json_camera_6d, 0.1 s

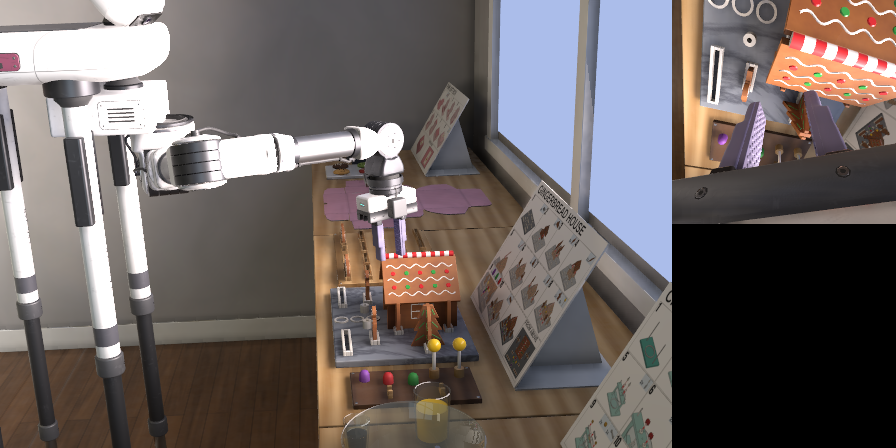R 107 54 1652, 9 96 26, 85 -21 48, 36. Base. Camera 1529, -4 -95 -30
{"arm": {"position": [0.107, 0.054, 1.652], "rotation": [-0.520, -0.176, 0.836, 0.849, -0.211, 0.484], "gripper": 0.036}, "base": [0.000, 0.000, 0.000]}

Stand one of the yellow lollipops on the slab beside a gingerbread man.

{"arm": {"position": [0.120, 0.073, 1.612], "rotation": [-0.649, -0.115, 0.752, 0.752, -0.251, 0.610], "gripper": 0.036}, "base": [0.000, 0.000, 0.000]}
